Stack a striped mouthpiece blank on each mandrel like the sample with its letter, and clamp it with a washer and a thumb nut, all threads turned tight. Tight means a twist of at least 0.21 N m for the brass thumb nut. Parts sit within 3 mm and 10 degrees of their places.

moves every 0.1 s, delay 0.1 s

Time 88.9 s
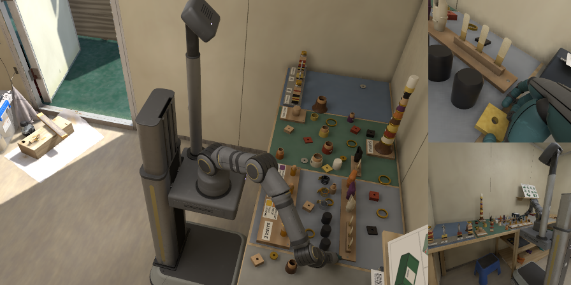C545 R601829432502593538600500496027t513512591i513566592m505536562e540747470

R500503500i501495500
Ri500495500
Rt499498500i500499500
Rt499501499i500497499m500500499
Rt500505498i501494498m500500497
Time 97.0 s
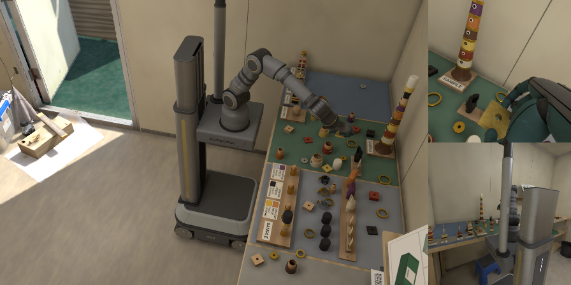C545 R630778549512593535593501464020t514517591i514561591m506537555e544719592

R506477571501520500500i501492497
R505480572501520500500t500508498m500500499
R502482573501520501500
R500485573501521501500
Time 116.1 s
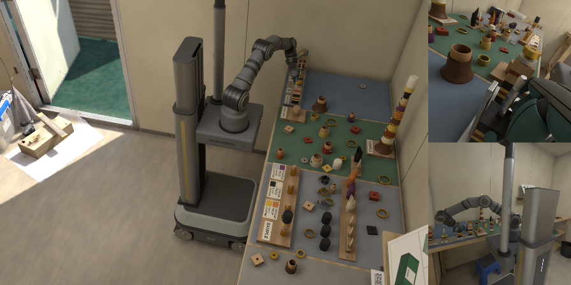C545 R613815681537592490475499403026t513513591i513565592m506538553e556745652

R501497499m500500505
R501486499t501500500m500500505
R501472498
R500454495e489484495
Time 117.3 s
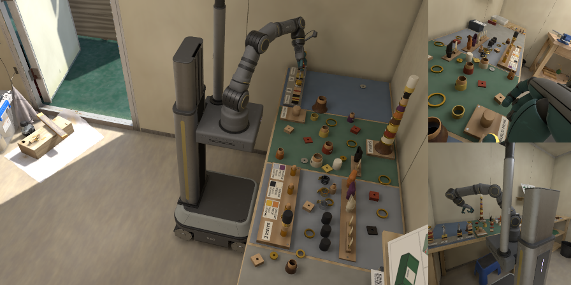C545 R611774658538591484461500408029t513511591i513567592m506537563e546725635

R491474426498513498500
R490478425498513497500
R489480424498513497500
R488484423498512498500
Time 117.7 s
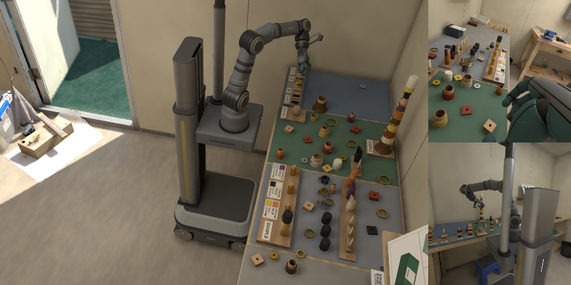C545 R607764631538589476447500415029t513511591i513567592m506537563e538717620

R487487423498512499500
R486489422498511499500
R486491423498511498500
R485493423498510498500
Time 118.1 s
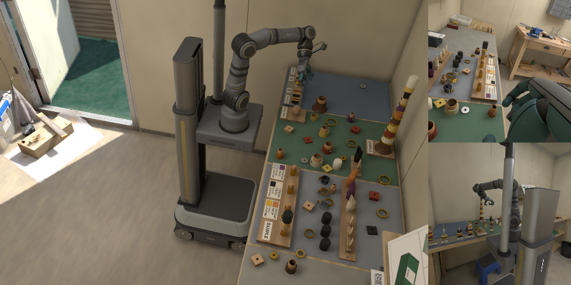C545 R602759603536588469435500424029t513511591i513567592m506537563e529714607

R483495423497510498500
R482497423497510499500
R481498423498509499500
R481500423498508499500
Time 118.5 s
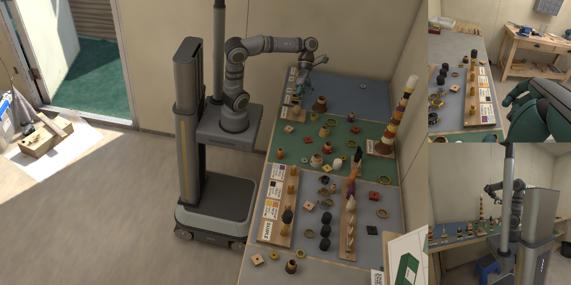C545 R596756575534586463426500433029t513511591i513567592m506537563e521715600

R479501424498508499500
R478503424498507499500e493502494
R478505425498507499500e498501496
R477507425498506499500e504500498
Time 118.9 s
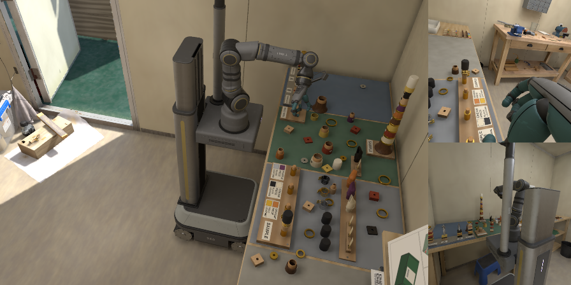C545 R587757547530586458419500441029t513511591i513567592m506537563e516715597

R476508425498506499500
R475510425498505499500
R474511426498505499500
R473513427498504499500
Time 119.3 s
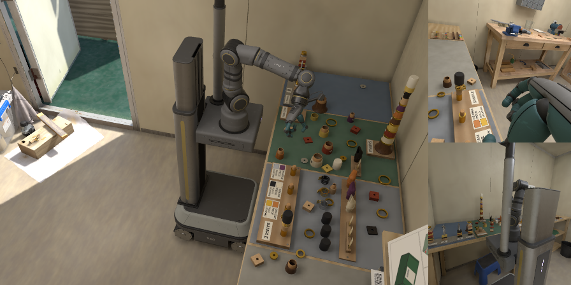C545 R578760520528585455415501448029t513511591i513567592m506537563e520715598

R473513428497504499500
R472515428497503500500
R472518428497503500500
R471523429
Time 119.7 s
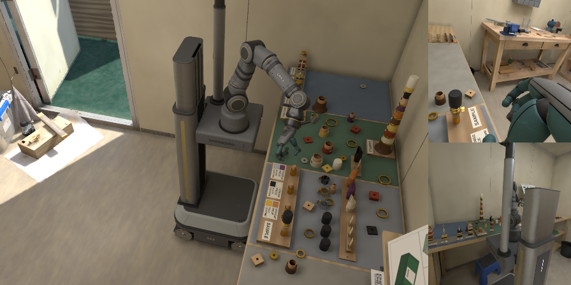C545 R568765494526584453412501452029t513511591i513567592m506537563e542717600

R470527430499502500500
R469531432499501500500
R469535434499501500500
R470539437
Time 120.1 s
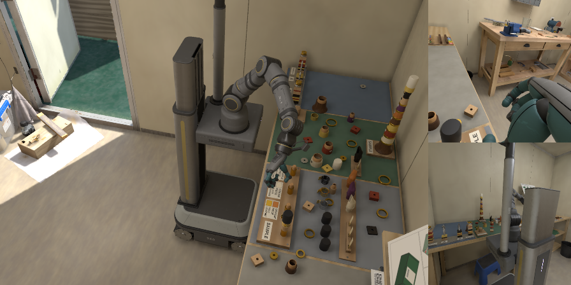C545 R556774469525584451411500455029t513511591i513567592m506537563e555727583

R471544441
R472550445499500499500
R474556450
R479561459
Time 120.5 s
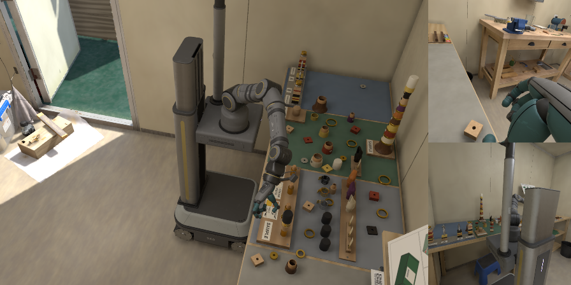C545 R545789447524584451410500456029t513511591i513567592m506537563e553741562

R484562469
R491557481
R495548489
R498530496
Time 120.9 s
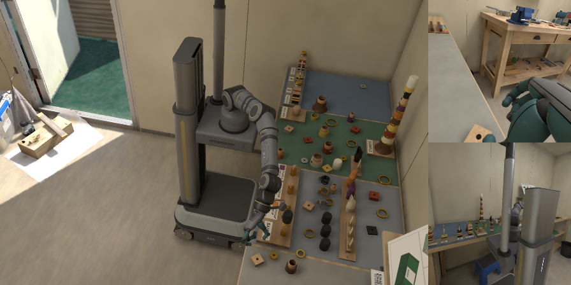C545 R538810435525583451410500456029t513511591i513567592m506537563e548758549

R500514499
hold
hold
hold
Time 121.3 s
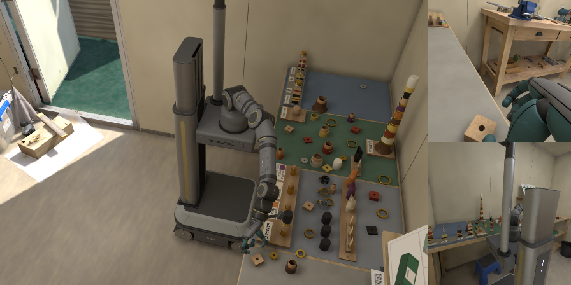C545 R538818434525583450410500456029t513511591i513567592m506537563e547763548

hold
hold
hold
R500499501
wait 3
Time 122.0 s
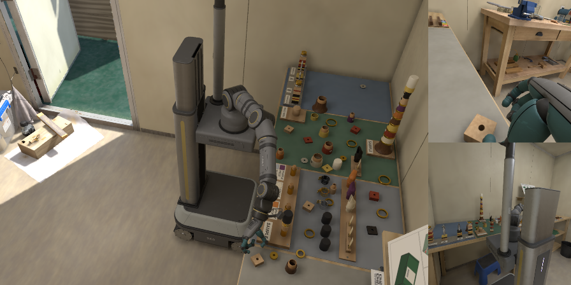C545 R538818434525583450410500456029t513511591i513567592m506537563e548763548

R503511495
R505521490
R505527490
R504523493t500503500i500497500
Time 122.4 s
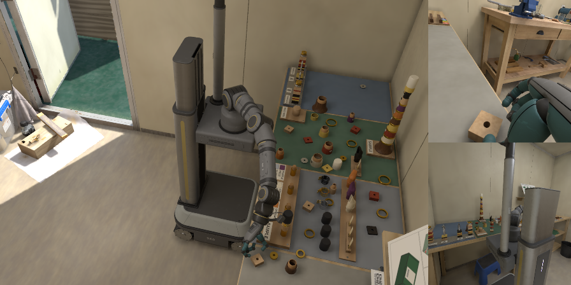C545 R539823432525583450410500456029t513511591i513567592m506537563e546767546

R502514497t501506500i501495500
R501507498i501495500
Ri501495500
Ri500495500
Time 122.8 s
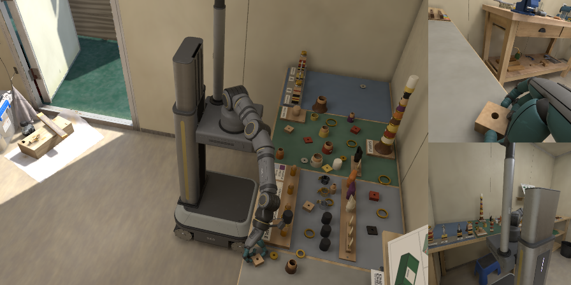C545 R539828430525583450410500456022t514515591i514563592m506537563e544775544

Rt499498499i500499499
Rt499501499i500497498m500500498
Rt500505499i501494498m500500497
R501497501t501507499i501494498
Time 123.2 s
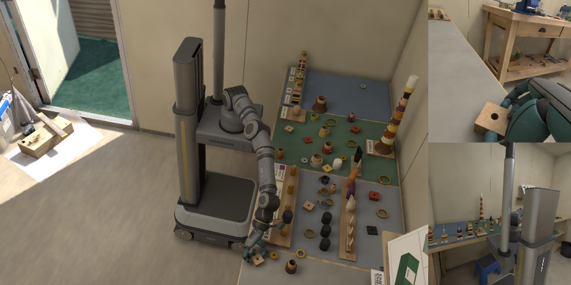C545 R539828430525583450410500456022t513515590i514561591m506537562e544775544

R501486501i501492498m500500497
R502470502t501509498
R503452505m500500497
R507439509
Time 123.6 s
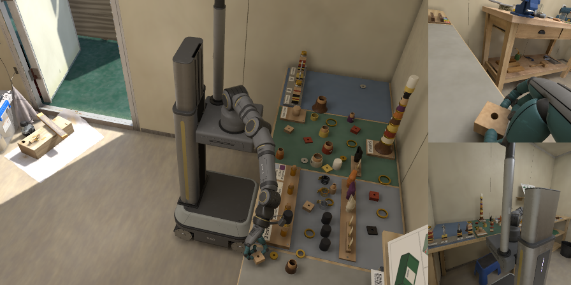C545 R540822431525583450410500456020t514516591i514560591m506537558e545772545

R512432518m500500497
R517432527500500501500
R523437538
R528443545i501491497m500500498
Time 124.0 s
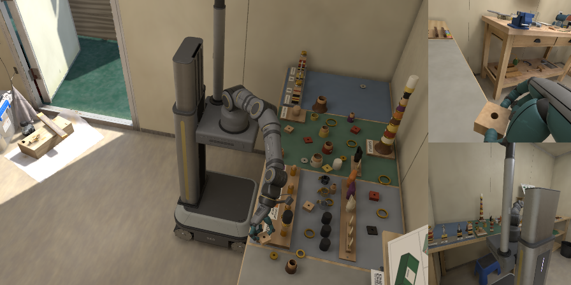C545 R544798438525583450411500455020t514516591i514560591m506537555e549755551

R531450552500499500500
R532457557
R532463561501498500500e505458557
R532468564501498500500e498462558
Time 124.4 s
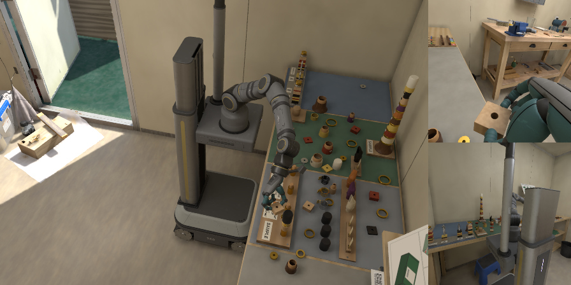C545 R555780457526583450411500454020t514516591i514560591m506537553e556736569

R532472567501498500500e490466558
R531477569500497500500
R529480570500496500500
R527483571501496500500
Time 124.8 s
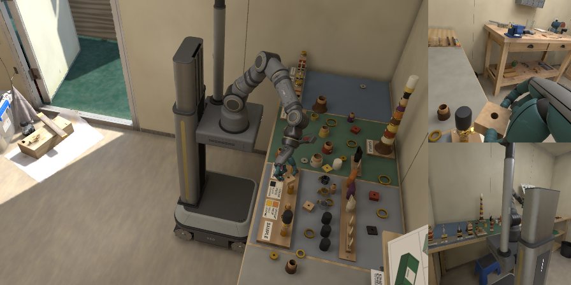C545 R567770481528582451413500451020t514516591i514560591m506537553e554723591

R525486573502496500500
R524491573502495501500e415485495
R522494573501493500500e416496477
R520491573499493500500e433504477
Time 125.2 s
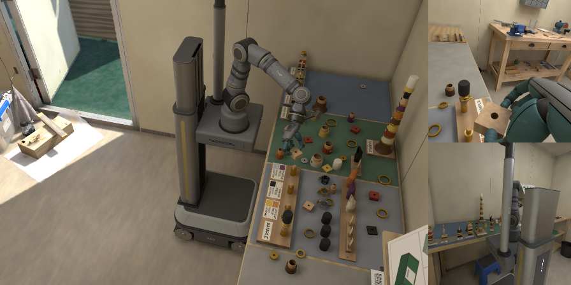C545 R576766508531584455416501445020t514516591i514560591m506537553e531715601

R518490575499492499500e453508485
R516492577500492500500e467508489
R514495577500491500500e477507492
R512497577500490500500e484505494
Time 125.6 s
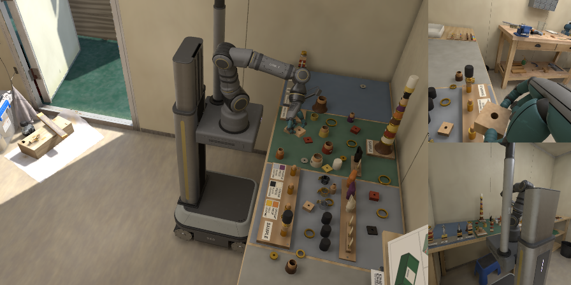C545 R583763536536583457423501437020t514516591i514560591m506537553e511717594

R510499577501489499500e490503495
R508501578501489499500e495502496
R506503578501488500500e501500497
R504504578501487500500e506499499
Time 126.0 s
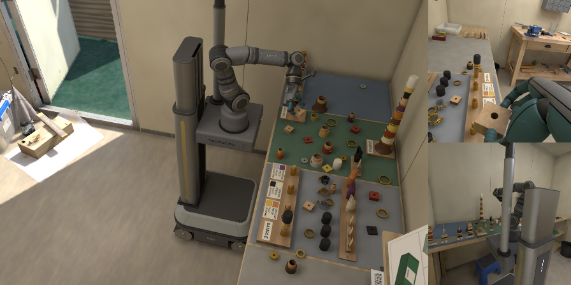C545 R587763565543582463432502427020t514516591i514560591m506537553e506718592

R502505576502487500500e509497501
R500506572502487500500e512496504
R499507561501489500500e513496506
R499507547501491500500
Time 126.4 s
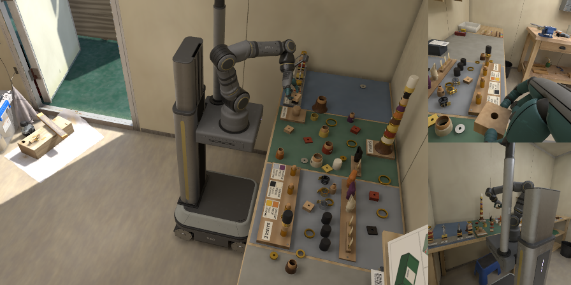C545 R587765592548582471445503416020t514516591i514560591m506537553e508718592

R500505527
hold
R501501502
hold
